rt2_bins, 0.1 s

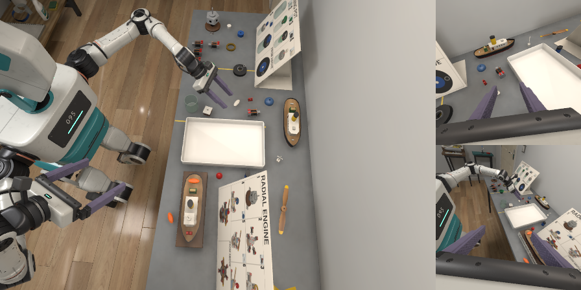R 410 -167 348, 19 73 -65, 97 -24 2, 128. L 632 349 104, 70 -6 -71, -8 -100 0, 62. Base. Camera 776 -248 1004, -12 38 -92, 95 30 1

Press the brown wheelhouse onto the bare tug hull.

0 128 128 128 128 128 128 0 113 124 124 128 131 131 131 128 128 128
